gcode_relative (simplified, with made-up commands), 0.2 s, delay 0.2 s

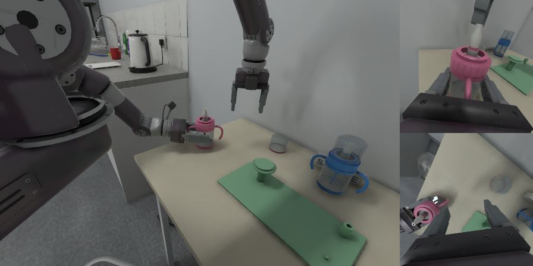R 502 -418 162, 7 1 -100, 8 -100 0, 80. L 472 -281 54, 32 -93 -17, -95 -32 0, 66. Base. Camera -95 -421 399, 83 23 -51, 27 -96 0

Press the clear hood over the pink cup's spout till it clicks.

T1 G91 G1 X8.6 Y-41.2 Z-21.3 A-0.1 B-1.1 C-4.1 S79.5
T2 G91 G1 X0.0 Y0.0 Z0.0 A0.0 B0.0 C0.0 S60.3
